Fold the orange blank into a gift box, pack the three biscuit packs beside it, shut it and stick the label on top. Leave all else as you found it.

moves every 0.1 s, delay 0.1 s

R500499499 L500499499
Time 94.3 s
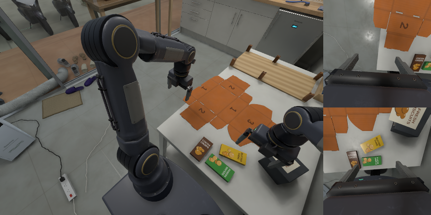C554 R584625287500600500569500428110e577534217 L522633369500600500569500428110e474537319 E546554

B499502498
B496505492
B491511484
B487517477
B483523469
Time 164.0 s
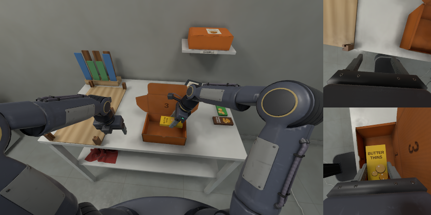C545 R510648365458591505513500599056e566552304 L444640345500598518600500498084e432536272 E500545

R486557507500499500500
R495546504
R499530502
R501517500
R501511499501500500516
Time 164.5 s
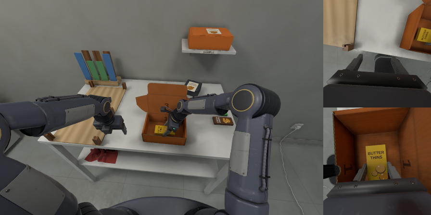C545 R505669367458591504512500599056e563564316 L444640345501598518600500498084e432536272 E500545

hold
R500501499
hold
hold
hold
R501490499
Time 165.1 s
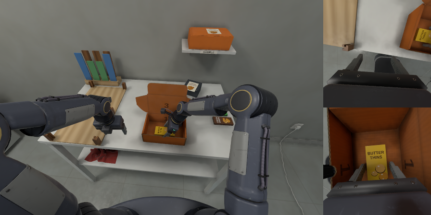C545 R506671367458591505511500599072e563564317 L444640345501598518600500498084e432536272 E500545

R503477498
R509458498
R516445497500501500500
R526442496500503500500
R536450493500506500500
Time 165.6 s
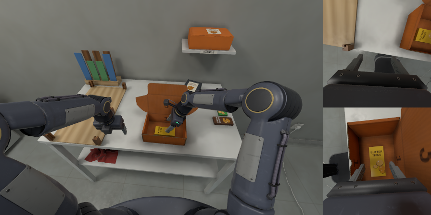C545 R511652366458591506513500599072e566556308 L444640345501598518600500498084e432536272 E500545

R549467490500512500500
R558483487499518500500
R562492486499521500500
R562495486500521500500
R562497486500521500500
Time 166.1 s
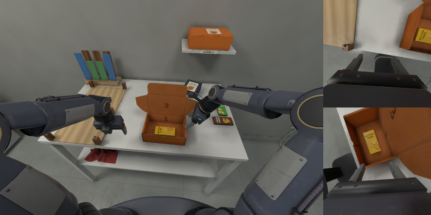C545 R542639360462591518544500590072e578544284 L444640345501598518600500498084e432536272 E500545

R563497487500522500500
R561497496500523500500
R559497510500525500500
R544498533500525500500
R530499552500524499500e493511535
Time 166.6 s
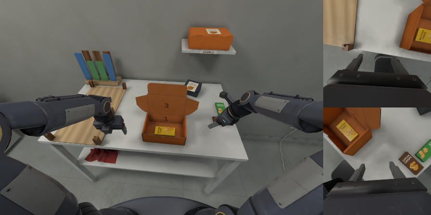C545 R571638361471590532575500566072e582542275 L444640346500598518600500498084e432536273 E500545

R519500562500522499500
R516499564500522499500
R516499562500522500500
R520500561501522500497
R532504553501523499500
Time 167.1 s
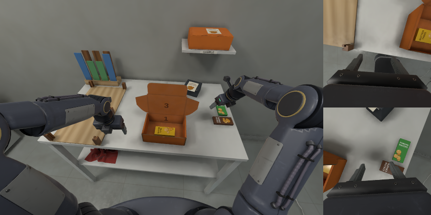C545 R583638393487591540595501530072e578551296 L444640345500598518600500498084e432536272 E500545

R544509540501523499500
R551519527501522500500
R548528516501518500500
R531533507500511500500
R511532502
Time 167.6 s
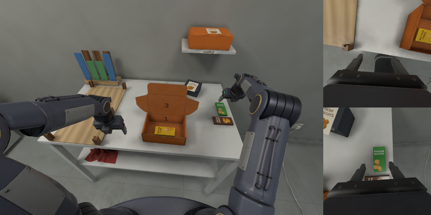C545 R607649409503591542600501492069e578569315 L444640345500598518600500498084e432536272 E500545

R500520500501501499500
hold
hold
hold
R499513503
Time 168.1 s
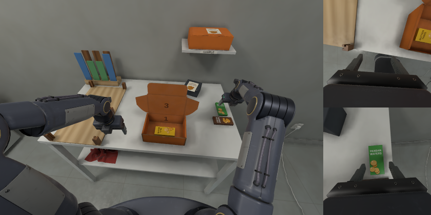C545 R607655409504591542600500491069e579571317 L444640345500598518600500498084e432536272 E500545

R499527508500500500497
R499534510
R500531510
R500524508
R500515505
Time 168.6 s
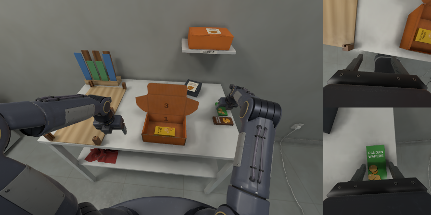C545 R607670414504591542600500491066e580583323 L444640345500598518600500498084e432536272 E500545

R500506502
hold
R499501500500500500497
hold
R499501500500500500497
